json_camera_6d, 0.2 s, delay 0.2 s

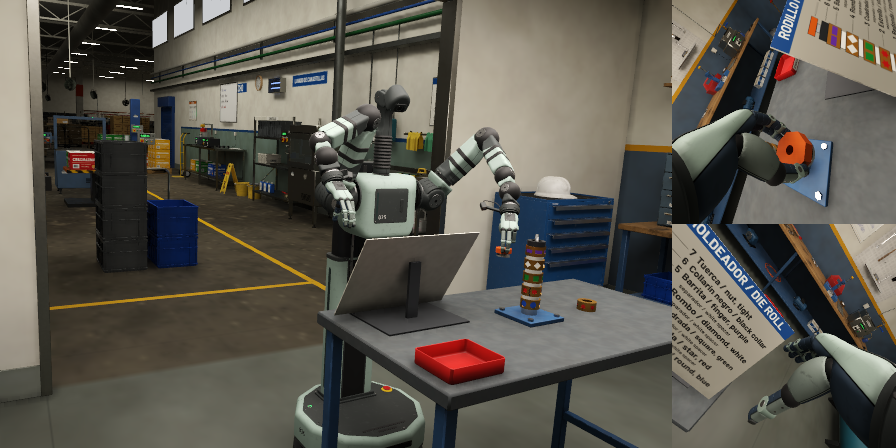R 21 -8 1637, -5 99 16, 49 16 -85, 81, tips 13 -10 103, 18 89 104, 3 90 105, -11 90 102. L 546 79 1834, -5 99 16, 19 -14 97, 42, tips 13 -11 105, 19 -66 105, 5 -66 105, -8 -36 47. Base. Camera 546, 5 -99 -16
{"right": {"position": [0.021, -0.008, 1.637], "rotation": [0.868, -0.038, 0.495, 0.494, 0.164, -0.854], "gripper": 0.081, "thumb": [0.013, -0.010, 0.103], "index": [0.018, 0.089, 0.104], "middle": [0.003, 0.090, 0.105], "ring": [-0.011, 0.090, 0.102]}, "left": {"position": [0.546, 0.079, 1.834], "rotation": [-0.981, -0.074, 0.179, 0.188, -0.144, 0.972], "gripper": 0.042, "thumb": [0.013, -0.011, 0.105], "index": [0.019, -0.066, 0.105], "middle": [0.005, -0.066, 0.105], "ring": [-0.008, -0.036, 0.047]}, "base": [0.000, 0.000, 0.000]}

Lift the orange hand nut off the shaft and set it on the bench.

{"right": {"position": [0.021, -0.008, 1.637], "rotation": [0.868, -0.038, 0.495, 0.494, 0.164, -0.854], "gripper": 0.081, "thumb": [0.013, -0.010, 0.103], "index": [0.018, 0.089, 0.104], "middle": [0.003, 0.090, 0.105], "ring": [-0.011, 0.090, 0.102]}, "left": {"position": [0.522, 0.171, 1.871], "rotation": [-0.906, -0.108, 0.410, 0.421, -0.123, 0.899], "gripper": 0.027, "thumb": [0.015, -0.044, 0.095], "index": [0.018, -0.051, 0.102], "middle": [0.005, -0.051, 0.101], "ring": [-0.008, -0.035, 0.047]}, "base": [0.000, 0.000, 0.000]}
